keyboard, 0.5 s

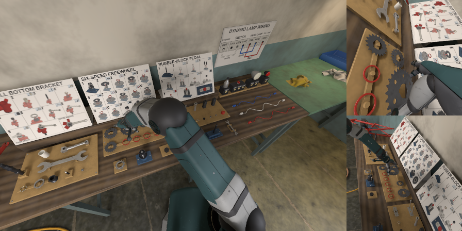R -278 715 490, 15 94 30, -94 4 34, 96, tips 16 -8 122, 26 141 100, 5 113 125. Base. Camera 796, 0 77 64, 100 0 0

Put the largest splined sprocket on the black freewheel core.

> d55 r22 s87 i1 q3
